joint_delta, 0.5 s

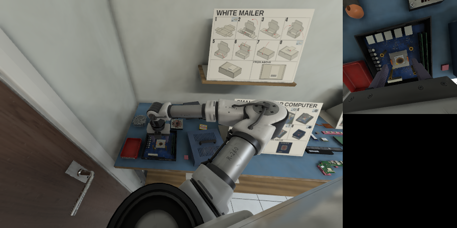R joints 72 104 -101 129 -86 73 75, 607 -63 58, 0 -1 -100, -34 -94 1, 64. Torso joints 678. Base. Head -16 45. Camera 248 -23 622, 68 -20 -71, -28 -96 0

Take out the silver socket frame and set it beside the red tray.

R494490481497481491506500 B500500500 E500500
